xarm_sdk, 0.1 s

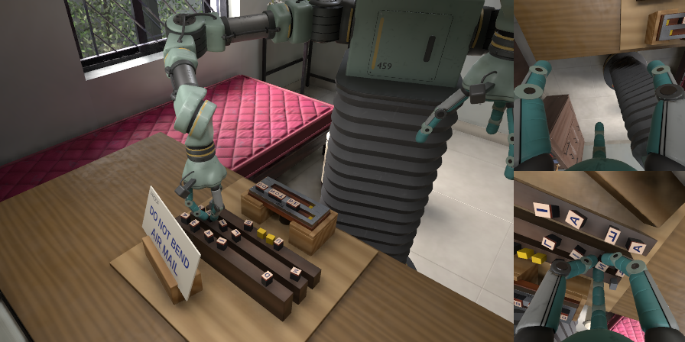R 505 -371 94, 6 9 -99, -55 -83 -11, 10, tips 0 -12 147, 13 5 148, -13 5 148. L 462 110 344, 0 0 -100, 0 -100 0, 142, tips 0 82 147, 71 -41 147, -71 -41 147. Base. Camera 1075 -83 659, -78 -24 -58, -30 95 0
right.set_servo_cartesian([504.6, -370.7, 93.7, -173.9, -0.1, -33.6])
right.set_gripper_position(63)
right.move_thumb(0.0, -12.0, 146.8)
right.move_index(12.5, 5.0, 147.6)
right.move_middle(-13.1, 5.5, 147.7)
left.set_servo_cartesian([462.4, 109.7, 344.3, -180.0, 0.1, 0.1])
left.set_gripper_position(850)
left.move_thumb(0.0, 82.0, 146.6)
left.move_index(71.1, -41.0, 146.5)
left.move_middle(-71.1, -41.0, 146.5)
base.move(0.0, 0.0, 0.0)

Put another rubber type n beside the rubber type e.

right.set_servo_cartesian([497.9, -348.1, 116.8, -172.3, 0.2, -44.0])
right.set_gripper_position(0)
right.move_thumb(0.0, -11.9, 146.8)
right.move_index(5.0, 3.6, 144.3)
right.move_middle(-6.3, 4.1, 145.2)
left.set_servo_cartesian([462.2, 109.8, 344.5, -179.9, 0.2, 0.1])
